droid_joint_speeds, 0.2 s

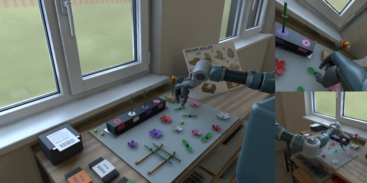R joints 67 48 -68 90 50 -65 43, 654 -203 850, 0 1 -100, 100 1 0, 9, tips 15 30 124, 15 64 125, 7 43 75, -10 41 66, -21 39 60. Torso joints 619. Base. Camera -43 375 1329, 82 -40 -42, -45 -89 -3

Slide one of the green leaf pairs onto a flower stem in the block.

[-0.01, 0.00, 0.00, -0.01, -0.01, 0.01, 0.00, 0.90, 0.000, 0.000, 0.000, 0.000, 0.000, 0.000, 0.000, 0.000, 0.000, 0.000, 0.000, 0.000, 0.000, 0.000, 0.000, 0.000, 0.000, 0.000, 0.00]
